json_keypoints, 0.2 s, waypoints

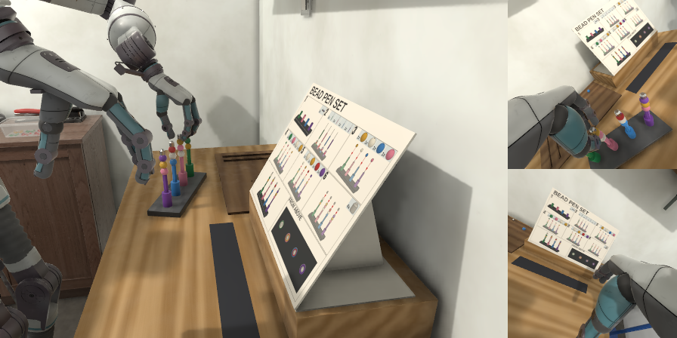R 488 -348 289, 0 0 -100, 100 0 0, 119, tips 21 -14 152, 30 130 154, 6 130 155. L 488 209 178, -1 -1 -100, -98 18 1, 21, tips 22 -38 153, 34 -79 154, 9 -79 154. Base. Camera 720 -845 482, -1 93 -37, 100 1 -1
{"right": {"points": [488.5, -347.7, 409.2, 418.8, -348.0, 289.3, 557.8, -348.2, 289.1], "thumb": [21.3, -13.6, 151.9], "index": [29.9, 129.6, 153.6], "middle": [5.7, 130.3, 154.5]}, "left": {"points": [489.7, 210.1, 297.6, 468.2, 212.8, 177.8, 508.6, 205.5, 177.4], "thumb": [21.5, -37.6, 153.1], "index": [33.7, -78.9, 154.3], "middle": [9.1, -79.1, 154.0]}, "base": [0.0, 0.0, 0.000]}

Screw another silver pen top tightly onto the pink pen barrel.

{"right": {"points": [489.0, -348.2, 408.4, 419.2, -348.4, 288.6, 558.2, -348.6, 288.2], "thumb": [21.2, -13.5, 151.9], "index": [30.0, 129.5, 153.6]}, "left": {"points": [488.1, 207.2, 296.6, 468.0, 201.7, 176.6, 507.8, 212.5, 176.5], "thumb": [21.5, -37.5, 153.1], "index": [33.7, -78.8, 154.4], "middle": [9.1, -79.0, 154.0]}, "base": [0.1, 0.0, 0.000]}
